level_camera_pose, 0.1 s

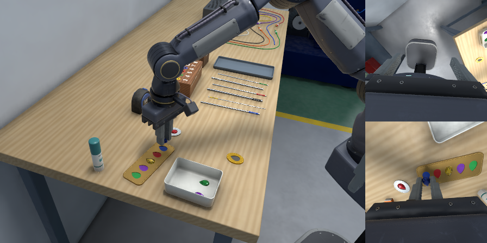R -23 511 565, 0 100 0, -65 0 -76, 17. L 282 286 195, 0 100 0, -59 0 81, 110. Camera 555, 3 63 78, 100 -5 0
R494628391500600500435500424017 L571572299500600500441500581110

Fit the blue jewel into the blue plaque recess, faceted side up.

R494632391500600500435500424012
